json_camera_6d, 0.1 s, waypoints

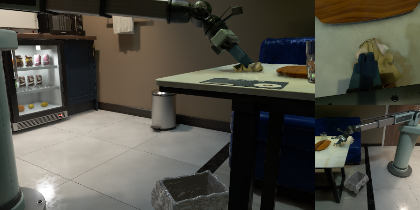R 275 -129 798, 62 76 -21, -52 19 -83, 2. Camera 797, 0 -97 -22
{"arm": {"position": [0.275, -0.129, 0.798], "rotation": [0.589, -0.624, -0.513, -0.522, 0.190, -0.832], "gripper": 0.002}}

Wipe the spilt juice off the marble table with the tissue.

{"arm": {"position": [0.265, -0.134, 0.817], "rotation": [0.589, -0.624, -0.513, -0.522, 0.191, -0.832], "gripper": 0.004}}
